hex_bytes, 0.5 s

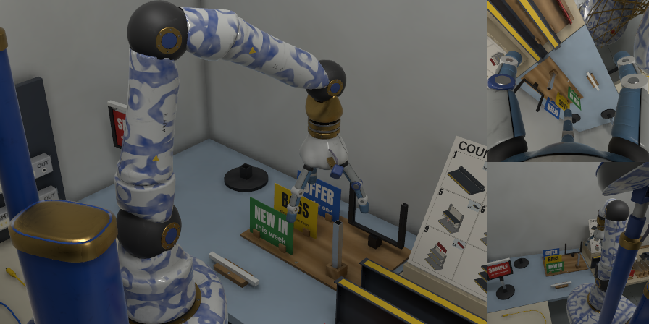R 126 753 1146, 0 100 0, -94 0 35, 142, tips 0 -82 147, 71 41 147, -71 41 147. Base. Camera 1071, -2 50 87, 100 4 0

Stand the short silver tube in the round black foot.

8007FD804800800800000800800800800800800800800800D1F92581E
